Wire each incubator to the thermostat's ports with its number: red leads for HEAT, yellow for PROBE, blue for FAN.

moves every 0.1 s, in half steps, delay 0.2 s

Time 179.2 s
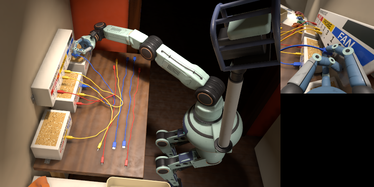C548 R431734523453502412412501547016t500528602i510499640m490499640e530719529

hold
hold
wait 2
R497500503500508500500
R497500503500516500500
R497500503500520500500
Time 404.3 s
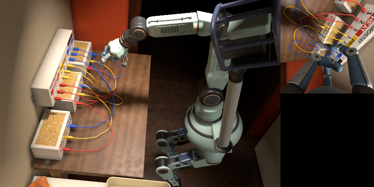C548 R474711488443582506419442509031t500529602i518510646m482510647e597652481

hold
R500500500
hold
hold
hold
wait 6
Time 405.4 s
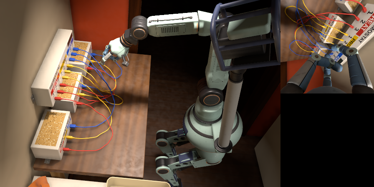C548 R474711488443582507419443509030t500529603i518510646m482510647e596652481

hold
hold
hold
hold
hold
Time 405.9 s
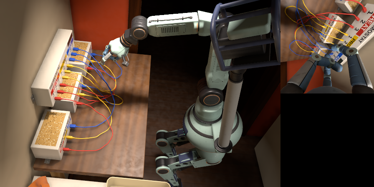C548 R474711488443582507419443509031t500529602i518510646m482510647e596652481

hold
hold
hold
hold
hold
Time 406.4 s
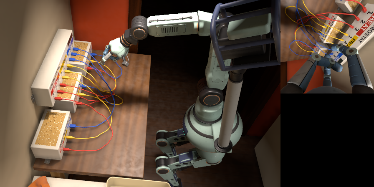C548 R474711488443582507419443509031t500529602i518510646m482510647e596652481

done
